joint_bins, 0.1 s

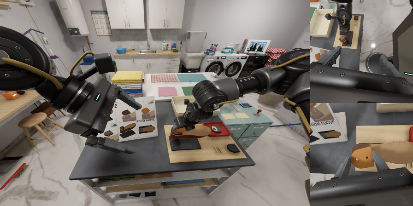R joints 112 28 -113 127 -66 -17 -8, 510 -165 214, 42 10 -90, 25 -97 0, 60. L joints 119 34 -60 142 -62 22 -54, 313 41 465, 11 -65 -75, -98 6 -20, 110. Torso joints 815. Base. Camera 137 -4 665, 80 -4 -60, -5 -100 0

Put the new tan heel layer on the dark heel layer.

126 120 126 128 123 126 151 117 128 127 128 128 128 128 128 255 128 128 128 128
